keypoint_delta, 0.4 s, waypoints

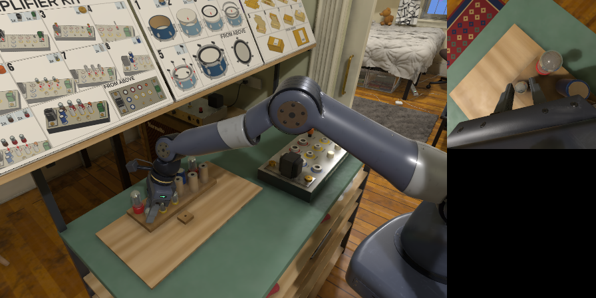R -226 598 597, -39 91 -15, -34 1 94, 33. Base. Camera 647, -1 54 84, 100 2 0

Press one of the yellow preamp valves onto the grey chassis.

R500500501492500521508500475 B500501500
